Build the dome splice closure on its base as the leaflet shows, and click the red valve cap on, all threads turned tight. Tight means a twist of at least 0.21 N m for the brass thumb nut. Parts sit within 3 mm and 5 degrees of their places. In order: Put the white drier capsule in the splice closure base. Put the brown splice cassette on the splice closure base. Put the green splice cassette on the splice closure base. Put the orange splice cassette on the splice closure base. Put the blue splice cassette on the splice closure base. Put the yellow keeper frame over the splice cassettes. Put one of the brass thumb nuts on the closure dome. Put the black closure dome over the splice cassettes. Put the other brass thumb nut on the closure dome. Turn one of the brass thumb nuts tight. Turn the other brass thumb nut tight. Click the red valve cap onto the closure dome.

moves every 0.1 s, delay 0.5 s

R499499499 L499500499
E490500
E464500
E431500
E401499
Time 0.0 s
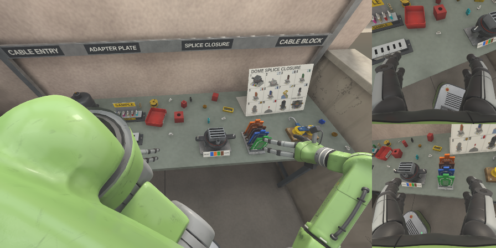C553 R597635330475566571597514521126t518426647i518574647m482574647r482426647e566624232 L451652331525574563595495469126t518574647i518426647m482426647r482574647e496629250 E536552

E387499
E393499
L500499499 E419500
hold
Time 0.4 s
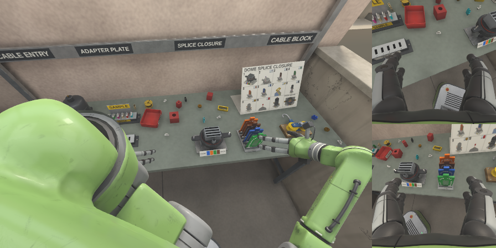C553 R589635337470566569595514528126t518426647i518574647m482574647r482426647e566624236 L444652327520574564597495476126t518574647i518426647m482426647r482574647e495629250 E532552

hold
hold
hold
hold
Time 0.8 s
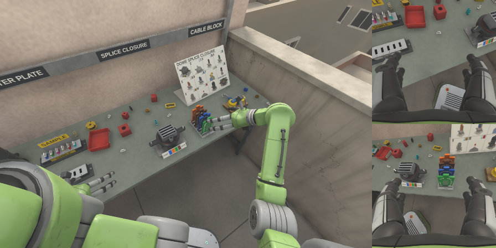C553 R534635365443566549573514566126t518426647i518574647m482574647r482426647e557624264 L408652292490574567598495520126t518574647i518426647m482426647r482574647e487629245 E506552

hold
hold
hold
hold
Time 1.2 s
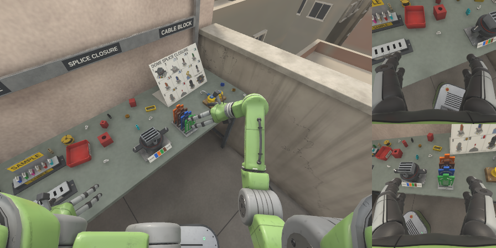C553 R519635367438566543565514574126t518426647i518574647m482574647r482426647e552624270 L401652282483574565595495531126t518574647i518426647m482426647r482574647e485629243 E500552

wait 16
R502499499505495495500t500505500i500495500m500495500r500505500 L497502504497508504500t500495500i500505500m500505500r500495500
R504498500510489489500t500510500i500490500m500490500r500510500e500499501 L494504510494518510500t500489500i500511500m500511500r500489500e481512489
R507496500515483482500t500511500i500489500m500489500r500511500e500497502 L491504517492529516500t500488500i500512500m500512500r500488500e470516487
R509495500518478476500t500510500i500489500m500489500r500511500e499500509 L490505524490536520500t500490500i500511500m500511500r500489500e480509493
R510493501519475474500t500507500i500489500m500489500r500511500 L490502531489540522500t500493500i500511500m500511500r500489500
R511493501518475474500t500506500i500489500m500489500r500511500 L492499535490541522500t500495500i500511500m500511500r500489500
R512493501517475474500t500505500i500489500m500489500r500511500 L494496539492541523500t500495500i500511500m500511500r500489500
R513492501517474474500t500506500i500489500m500489500r500511500 L498494542493541523500t500494500i500511500m500511500r500489500
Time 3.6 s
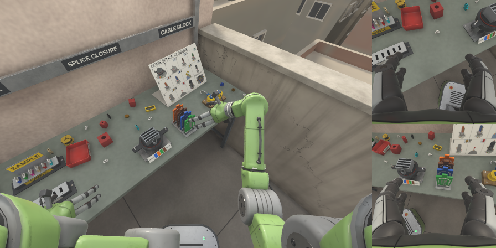C553 R520635368440567543560504580121t518431647i518568647m482568647r482432647e552623270 L400653284485576564598503519121t518569647i518431647m482431647r482569647e481631241 E500552

R514491500516474474500t500507500i500489500m500489500r500511500 L503490545494541523500t500493500i500511500m500511500r500489500
R514491500514474474500t500508500i500489500m500489500r500511500 L507487547495541522500t500492500i500511500m500511500r500489500
R515489500512474474500t500509500i500489500m500489500r500511500 L513484549496541522500t500491500i500512500m500512500r500488500
R515489500511473474500t500509500i500488500m500488500r500512500 L518482551497541522500t500491500i500512500m500512500r500488500
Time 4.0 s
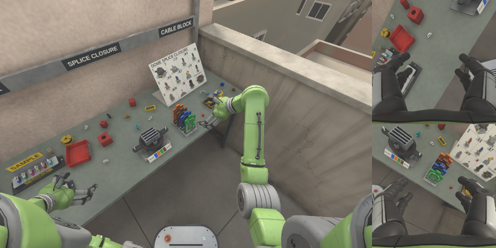C553 R525633368451576543524464590096t518442647i518555647m482555647r482445647e552623274 L397654296495582557587531462096t518557647i518445647m482445647r482555647e465634237 E500552

R516488500511473473500t500509500i500488500m500488500r500512500 L525479551498541522500t500491500i500512500m500512500r500488500
R516488500510474473500t500509500i500493500m500493500r500507500 L531476551499541522500t500491500i500505500m500505500r500495500
R517486500508474474500t500512500i500494500m500494500r500506500 L537473550500540521500t500488500i500506500m500506500r500494500
R517485499506474474500t500512499i500496499m500496499r500504499 L543471548501540521500t500488500
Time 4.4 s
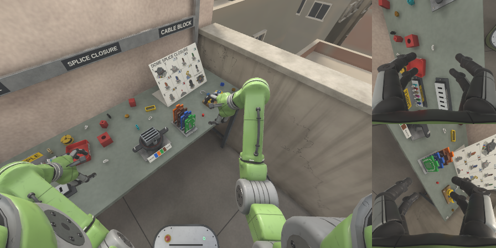C553 R531630369464582545473445579075t518451647i518542647m482542647r482458647e552622277 L398651315500587550536547419075t518549647i518458647m482458647r482542647e450636243 E500552

R517485498505474473500t500503499i500493498m500493498r500507498 L550469545501540521500t500497499i500506499m500506499r500494499
R516485498504475474500t500510497i500482494m500482494r500518494 L555467541502540521500t500490497i500518495m500518495r500482495
R513487498503479479500t500504500i500500501m500500501r500500501 L561464537503540521500t500498500i500502500m500502500r500498500
R510490497502485484500t500509498i500492498m500492498r500508498e499500504 L564464531503538520500t500490498i500510497m500510497r500490497e522476529
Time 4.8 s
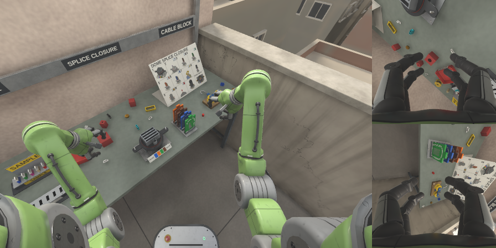C553 R538625369479585547426454550052t518462647i518529647m482529647r482471647e551621280 L407643337500589546468543416051t518538647i518471647m482471647r482529647e441633257 E500552

R506494498501493491500t500499502i500509503m500509503r500491503 L555469522503531517500t500501501i500491502m500491502r500509502
R502497498500498497500t500498501 L541476513503523512500
Rr500493502 L521488505502512506500i500492502m500492502r500508502
L506495501501504501500
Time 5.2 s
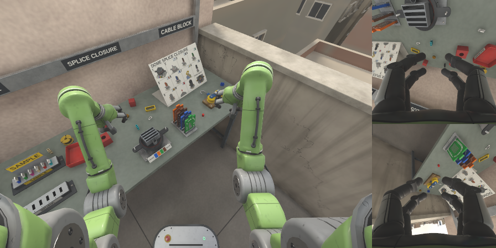C553 R545619369494587549402485513033t518472646i518521645m482521645r482479645e550619284 L428630357499589546416524452034t518528646i518478646m482478646r482522646e443627274 E500552

Ri500501500m500501500
hold
hold
hold
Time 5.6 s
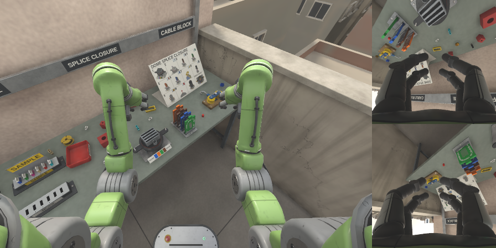C553 R548618369500587550400500499030t518476646i518522646m482522646r482478646e549620285 L450619368499587550400501496029t518524646i518479646m482479646r482521646e451621284 E500552

L501499498
R501499498 L501499497
hold
hold
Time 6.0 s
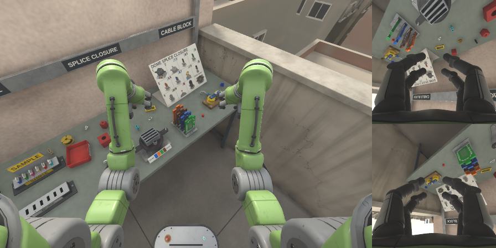C553 R548618369500587550400500500034t518475646i518525647m482525647r482476647e549619285 L452618369500586550400500500034t518525646i518476647m482475647r482524647e452620285 E500552

hold
B499502501
B497507504
B494514507
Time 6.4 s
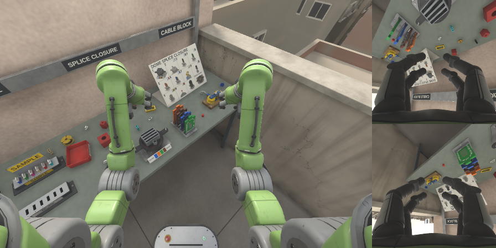C553 R548618369500587550400500500034t518475646i518525647m482525647r482476647e549619285 L452617368500586550400500500034t518525646i518476647m482475647r482524647e452620284 E500552

B491522511
B488529516
B485536520
B482542523
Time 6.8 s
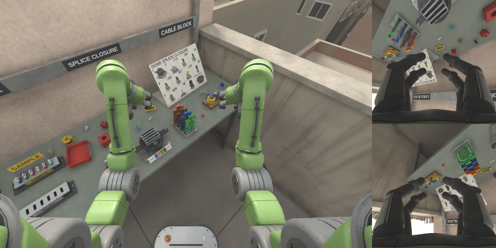C553 R548618369500587550400500500034t518475646i518525647m482525647r482476647e549619284 L452618368500586550400500500034t518525646i518476647m482475647r482524647e452620284 E500552

B479548526
B477553529
B475557531
B473560532
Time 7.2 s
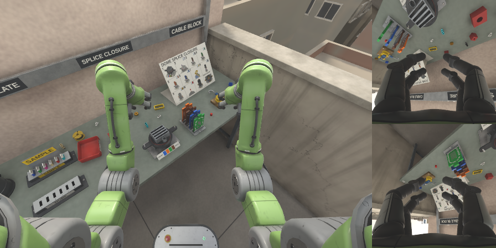C553 R547618368500587550400500500034t518475646i518525647m482525647r482476647e550619284 L451617368500586550400500499034t518525646i518475647m482475647r482524647e453620285 E500552

R498498498 B472562534
B471565535
B471566536
B471566536
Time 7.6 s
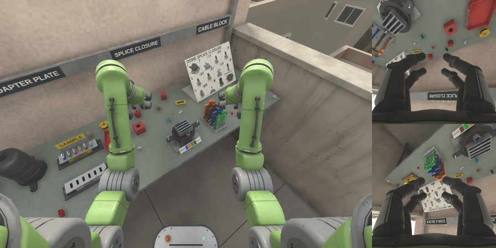C553 R548618368500587550400500500034t518475646i518525647m482525647r482476647e552619285 L452617368500586550400500499034t518525646i518475647m482475647r482524647e455620285 E500552

B471565536
B472563535
B473561533
B475557531
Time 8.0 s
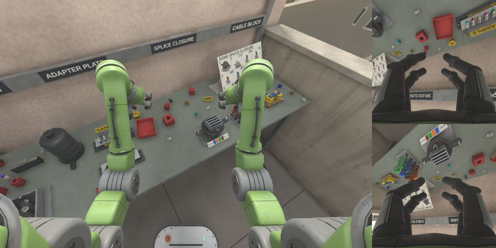C553 R548618368500587550400500500034t518475646i518525647m482525647r482476647e554619285 L452618368500586550400500500034t518525646i518475647m482475647r482524647e456620286 E500552

B476554529
B479549527
B481543524
B484537520
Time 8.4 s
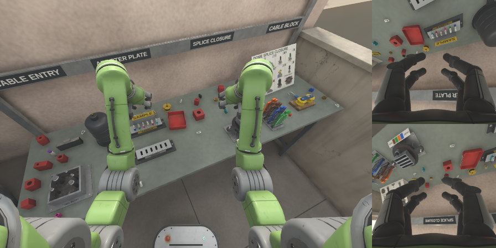C553 R548617368500587550400500500034t518475646i518525647m482525647r482476647e554619285 L452618368500586550400501500034t518525646i518475647m482475647r482524647e457620286 E500552

B487531517
B490524513
B493516509
B496508504
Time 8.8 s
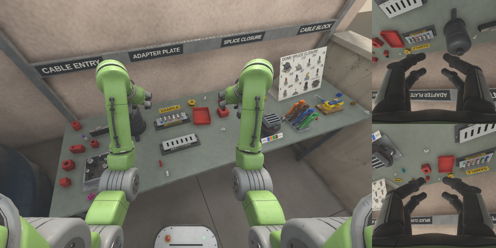C553 R548617369500587550400500500034t518475646i518525647m482525647r482476647e553619285 L452618368500586550400501500034t518525646i518475647m482475647r482524647e456620286 E500552

hold
hold
hold
hold
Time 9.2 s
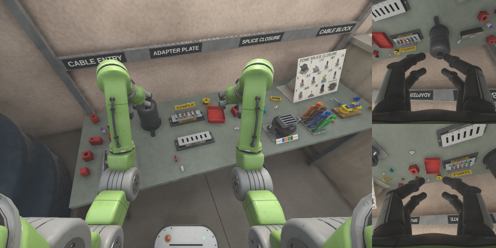C553 R548617369500587550400500500034t518475646i518525647m482525647r482476647e552619285 L453618368500586550400501500034t518525646i518475647m482475647r482524647e454620285 E500552

hold
hold
L489505500500499500500i500501500m500501500r500499500
L480512503500498500500t500494498i500510497m500510497r500490497
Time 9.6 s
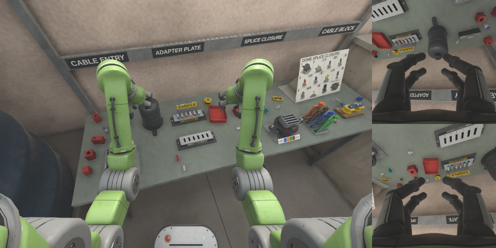C553 R548618369500587550400500500034t518475646i518525647m482525647r482476647e549619285 L452618368500586550400500500034t518525646i518475647m482475647r482524647e452620284 E500552

L469519506501497500500t500499500i500502500m500502500r500498500
L461523507501496500500t500496499i500507498m500507498r500493498
L457525507501496500500t500488497i500516495m500516495r500484495
L457526506501496500500t500500501i500501500m500501500r500499500
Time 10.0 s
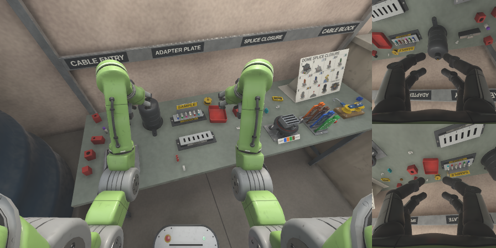C553 R548617369500587550400500500034t518475646i518525647m482525647r482476647e550619285 L452618368500586551400500499034t518525646i518475647m482475647r482524647e452620284 E500552

L457525506502496501500i500493502m500493502r500507502
L457525506502495501500
L458525507501495501500i500493502m500493502r500507502
L458525507501496501500
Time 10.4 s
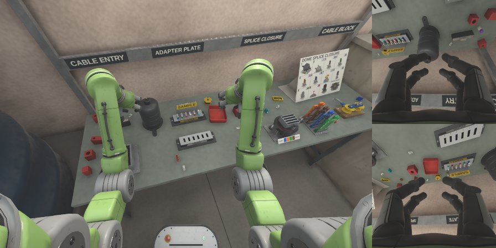C553 R548618369500587550400500500034t518475646i518525647m482525647r482476647e549619284 L438626371498586551400501495024t518522645i518482645m482482645r482518645e447624283 E500552

L458525507501496500500
L458526507502495500500
L458525507502495501500
L458525507501496501500
